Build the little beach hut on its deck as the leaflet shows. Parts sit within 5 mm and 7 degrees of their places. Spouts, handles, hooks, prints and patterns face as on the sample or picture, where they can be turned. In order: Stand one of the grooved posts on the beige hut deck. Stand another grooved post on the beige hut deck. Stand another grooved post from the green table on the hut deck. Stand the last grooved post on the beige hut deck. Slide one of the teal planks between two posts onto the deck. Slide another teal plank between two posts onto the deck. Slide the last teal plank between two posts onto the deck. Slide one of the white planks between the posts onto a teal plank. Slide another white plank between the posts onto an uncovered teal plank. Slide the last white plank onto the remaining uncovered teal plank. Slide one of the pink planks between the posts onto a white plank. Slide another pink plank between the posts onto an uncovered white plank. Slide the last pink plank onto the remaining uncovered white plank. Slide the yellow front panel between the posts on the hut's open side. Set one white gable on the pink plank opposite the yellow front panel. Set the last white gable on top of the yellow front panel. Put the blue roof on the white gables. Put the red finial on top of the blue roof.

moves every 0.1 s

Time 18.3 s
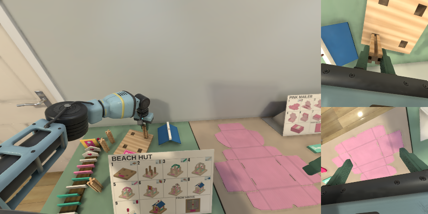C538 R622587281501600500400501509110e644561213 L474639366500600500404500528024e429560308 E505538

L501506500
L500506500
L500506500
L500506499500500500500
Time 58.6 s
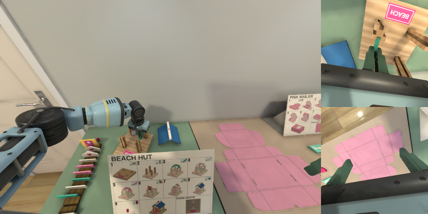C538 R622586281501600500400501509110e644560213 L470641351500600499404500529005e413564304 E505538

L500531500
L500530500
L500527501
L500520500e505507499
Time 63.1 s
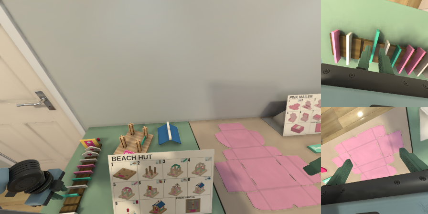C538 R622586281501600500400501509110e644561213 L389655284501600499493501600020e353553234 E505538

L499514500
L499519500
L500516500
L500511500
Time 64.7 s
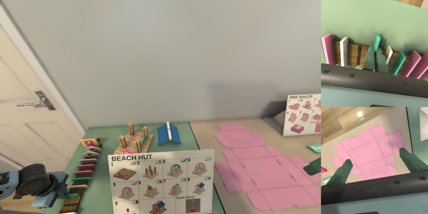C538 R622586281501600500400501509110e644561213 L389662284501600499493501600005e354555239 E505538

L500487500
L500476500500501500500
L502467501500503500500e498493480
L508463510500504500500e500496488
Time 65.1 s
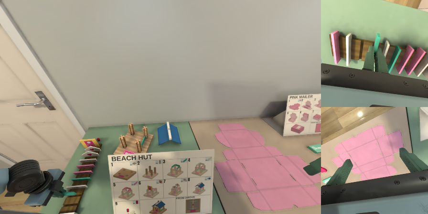C538 R622586281501600500400501509110e644560213 L389652284501600499495501600005e353552232 E505538

L516464520500504500500e500500505
L525473531500504500500
L531486536499504501500
L532489541500504501500
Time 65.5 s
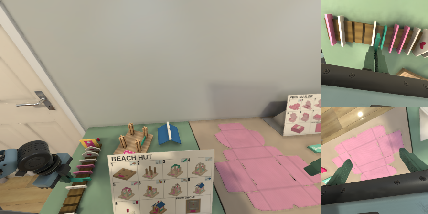C538 R622586281501600500400501509110e644560213 L399640296500600499502501600005e354553242 E505538

L532489540500504500500e514502549
L533489539500504499500
L532489541501504500500
L532490540500504500500
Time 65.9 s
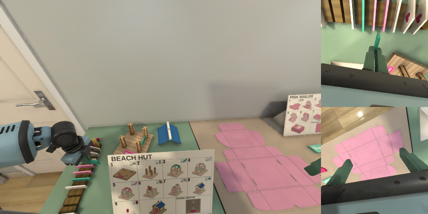C538 R622586281501600500400501509110e644560213 L413635314500600499508501600005e362554263 E505538

L533489540500505500500
L533489540500505500500
L533489540500504500500
L532489539501504500500e532497535
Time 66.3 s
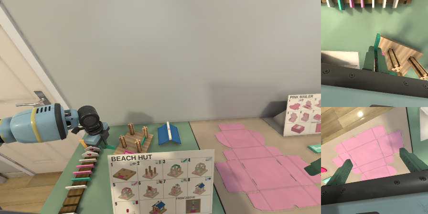C538 R622586281501600500400501509110e644560213 L428631331500600498515502599005e374554281 E505538

L532489539501504500500e534496533
L532490540500504500500e537497531
L533490540500504500500
L532488540501504500500
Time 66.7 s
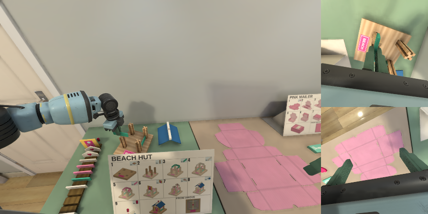C538 R622586281501600500400501509110e644560213 L442626349499600498521502598005e390553295 E505538

L532490539501504500500
L532490539501504500500
L530493538500504500500
L522507528500504500500
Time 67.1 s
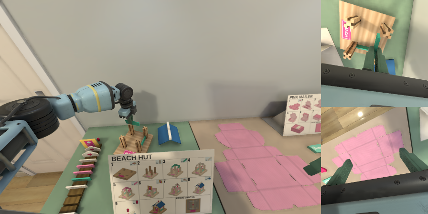C538 R622586281501600500400501509110e644560213 L456622366499600498527502596005e412554305 E505538

L512522515501503500500
L503523506501502500500e513509503
L499516502
L500507500
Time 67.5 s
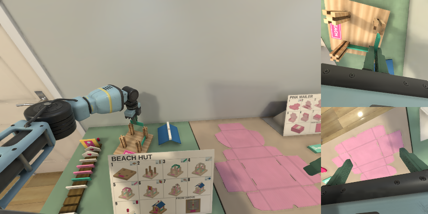C538 R622586281501600500400501509110e645560213 L459630370500600499530501595005e420558307 E505538

L500503499
hold
hold
hold
L500501501
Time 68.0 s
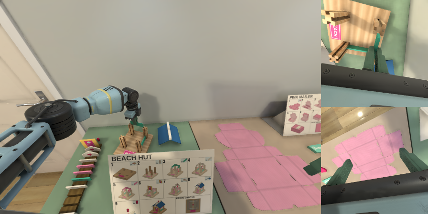C538 R622586281501600500400501509110e644561213 L459631370500600499530501595005e419559307 E505538

L500502501
L501503500
L500503500
L500504500
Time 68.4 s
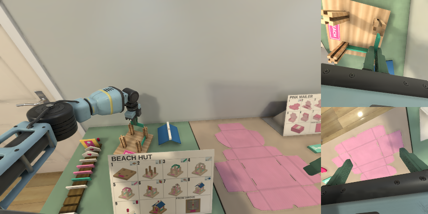C538 R622586281501600500400501509110e644561213 L459632371500600499530501595005e420559307 E505538

L500505500
L500506500
L500504500
L500502500
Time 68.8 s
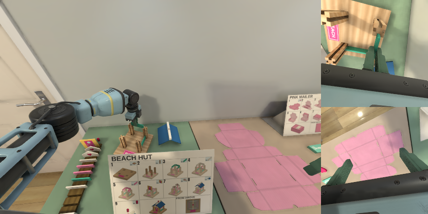C538 R622586281501600500400501509110e644561213 L459634371500600499530501595005e421561307 E505538

hold
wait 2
L500504500
L500509500
L500517500
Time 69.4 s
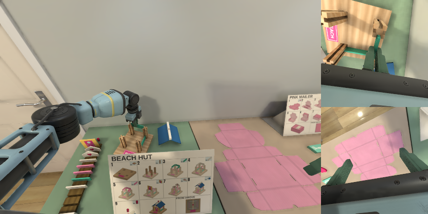C538 R622586281501600500400501509110e644561213 L459637371500600499530501595005e421562307 E505538

L500524500
L500530499500499500500
L500531499
L500530500
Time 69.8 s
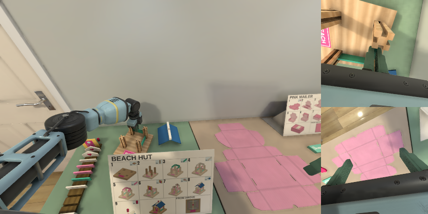C538 R622586281501600500400501509110e644561213 L459650370500600499530502596005e425569306 E505538

L500527500
L500520499501499500500
L500512499501499500515
L500505500
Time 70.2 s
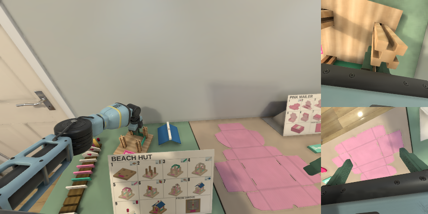C538 R622586281501600500400501509110e644561213 L459658370500600499529501596015e429575305 E505538

hold
hold
hold
hold
L500494500
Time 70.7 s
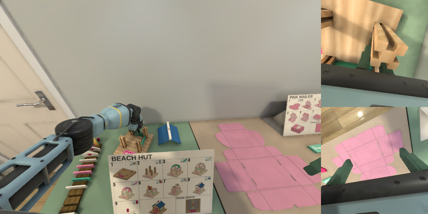C538 R622586281501600500400501509110e644560213 L460657370500600499529501596020e430575305 E505538

L500486500
L500474500500499500500e486481504
L500463500500498500500
L499453499500497500500
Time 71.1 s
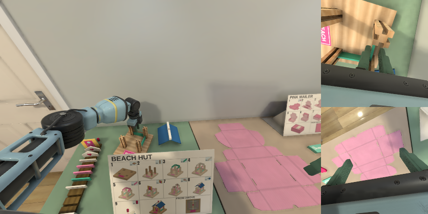C538 R622586281501600500400501509110e644561213 L459644370500600500527500596020e424567306 E505538

L497449497499496500500
L489453488499495499500
L479464477500494499500e455475490
L469482468500494500500e449482484
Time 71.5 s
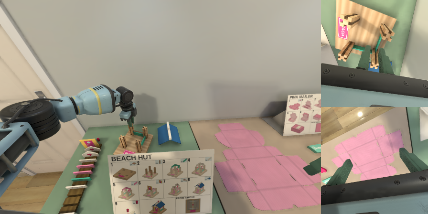C538 R622586281501600500400501509110e644561213 L453626363500600500519500598020e409556304 E505538

L465500463499495500500e450493479
L463511460499496500500
L463511461500496500500
L463513460499496500500
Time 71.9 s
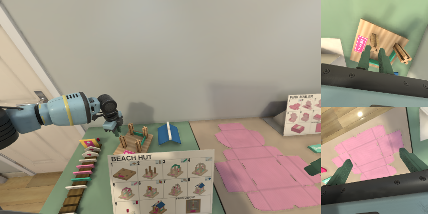C538 R622586281501600500400501509110e644561213 L437629346500600500512500599020e387554293 E505538

L464513460499496499500
L464513460499496500500
L463512461500496500500e468498464
L463513461500496500500
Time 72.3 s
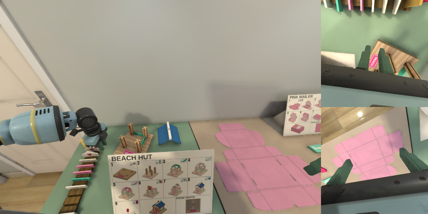C538 R622586281501600500400501509110e644561213 L421635329500600500506500600020e371555278 E505538

L464512461499496500500
L464513460499496500500
L464512462500496500500
L463512461500496500500
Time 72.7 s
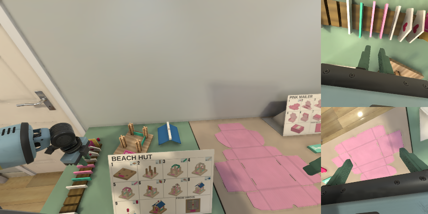C538 R622586281501600500400501509110e644561213 L405641311501600500500500600020e360555259 E505538

L465514462500496500500
L474522472499496500500
L485529484499497500500
L494525494500498500500
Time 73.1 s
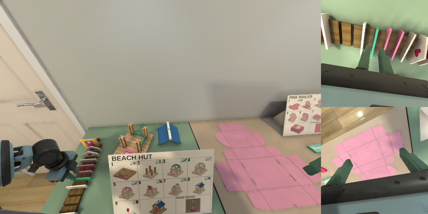C538 R622586281501600500400501509110e645561213 L395651301501600499495501600020e356555247 E505538

L499517499
L500508501
L500502500
hold
hold
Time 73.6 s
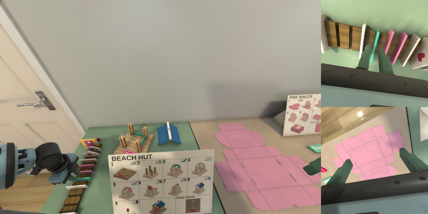C538 R622586281501600500400501509110e644561213 L395654301501600499494501600020e356556249 E505538

L500504501
L500508501500499501500
L500514500
L500518500
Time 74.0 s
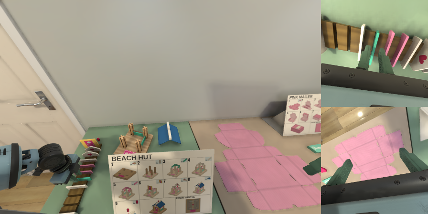C538 R622586281501600500400501509110e644561213 L395657301500600499493501600020e357558251 E505538

L500516500
L500510500
L500505500
hold
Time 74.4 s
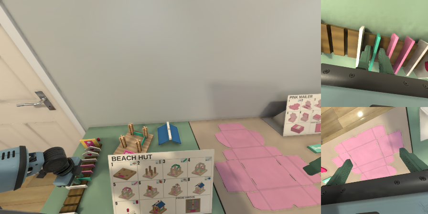C538 R622586281501600500400501509110e644561213 L395662301500600499493501600020e358560253 E505538

hold
L500500500500500500480
hold
hold
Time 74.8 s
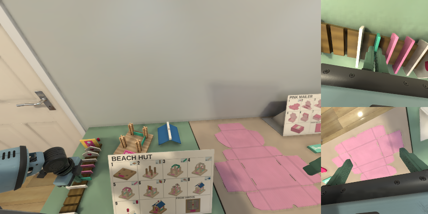C538 R622586281501600500400501509110e644561213 L395662301500600499493501600005e358560253 E505538

hold
hold
hold
L500495500
L500488500
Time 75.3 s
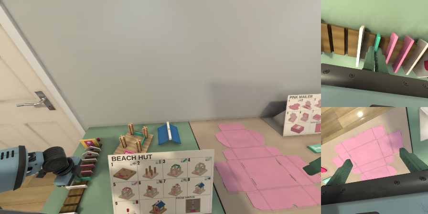C538 R622586281501600500400501509110e644561213 L395661301500600499493501600005e358559252 E505538

L500477500500496500500
L500467500500490500500
L502459502500486500500
L504456505500484500500
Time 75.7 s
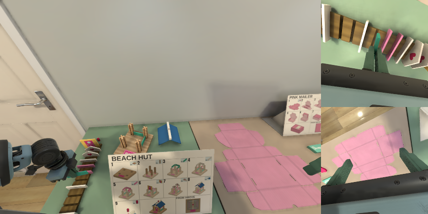C538 R622586281501600500400501509110e644561213 L396645302500600500477500597005e356555247 E505538

L511461513499483500500
L519471522499483500500
L527480531500483500500e510498534
L531486536500483500500
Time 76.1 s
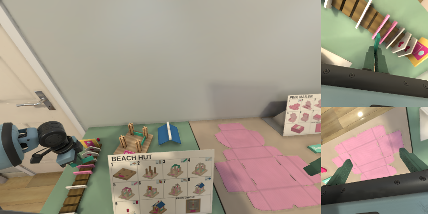C538 R622586281501600500400501509110e645560213 L405633312500600500453500588005e357553253 E505538

L532488539500483500500
L533490539500483499500
L533491538501484499500
L533490538501484500500
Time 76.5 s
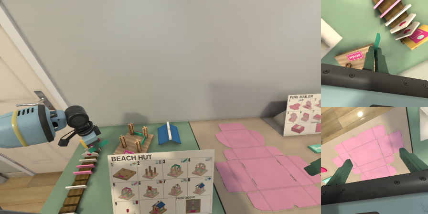C538 R622586281501600500400501509110e645560213 L419628329500600500432500573005e367554272 E505538

L533489538500484500500e530497538
L533489538500484500500e532496536
L532490538500483500500e534498533
L532491537500483500500e535499531
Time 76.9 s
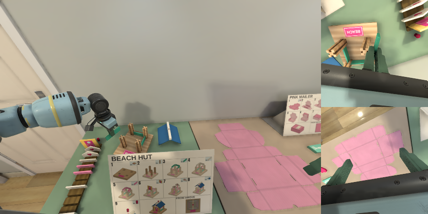C538 R622586281501600500400501509110e644560213 L434624346500600499415501553005e381553288 E505538

L532491538501484500500
L529496534501484500500
L520507523501485500500
L508522510501488500500
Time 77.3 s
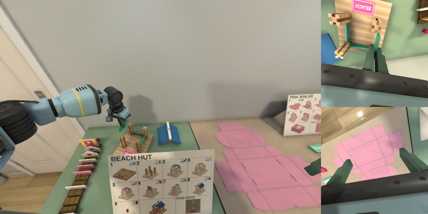C538 R622586281501600500400501509110e644560213 L444625358500600500405500532005e396554299 E505538

L501523503501493500500
L499515500500497500500
L500507500
hold
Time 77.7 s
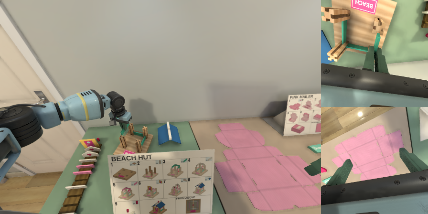C538 R622586281501600500400501509110e644560213 L444631359500600500404500528005e398557299 E505538

hold
hold
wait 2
L500500500500499500500
L501501499
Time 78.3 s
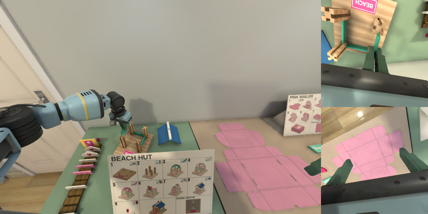C538 R622586281501600500400501509110e644560213 L444631358500600500404500527005e398558299 E505538

L501503499
L500504500
L500504500
L500505500
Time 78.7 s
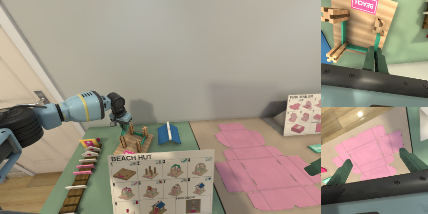C538 R622586281501600500400501509110e644560213 L445632358500600500404500527005e398558299 E505538

L500506500
L500505500
L500503500
hold
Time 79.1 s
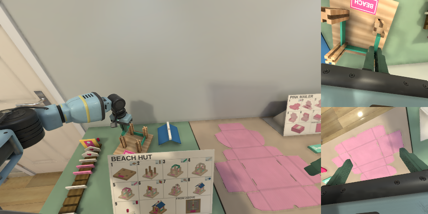C538 R622586281501600500400501509110e644560213 L445634358500600500404500527005e398559299 E505538

hold
hold
L500504500
L500509500499500500500
L500517500e505505501
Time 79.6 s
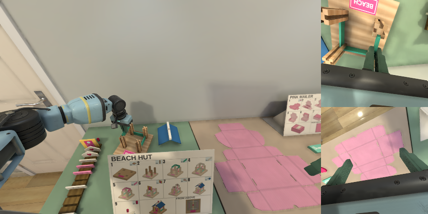C538 R622586281501600500400501509110e644560213 L445637358500600499404500527005e399560299 E505538

L500524500500501500500e506508501
L500529500
L499531500
L499530500
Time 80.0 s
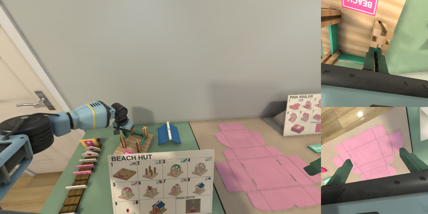C538 R622586281501600500400501509110e644560213 L444650358500600499404500528005e402566300 E505538

L500527500500501500500
L500519500
L500512500500500500515
hold
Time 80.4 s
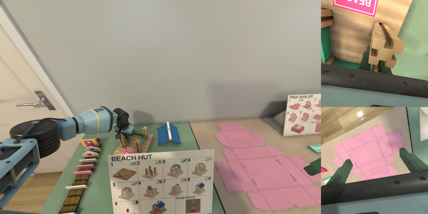C538 R622586281501600500400501509110e644560213 L444657358500600499404500528019e405571300 E505538

hold
hold
hold
hold
L500495500
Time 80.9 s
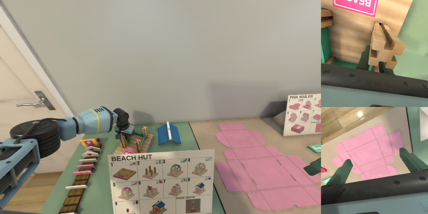C538 R622586281501600500400501509110e644560213 L444657358500600499404500528020e405571300 E505538

L500487500500501500500
L500475501500504500500e493484501
L501464500500507499500e490478501
L500454499500510499500
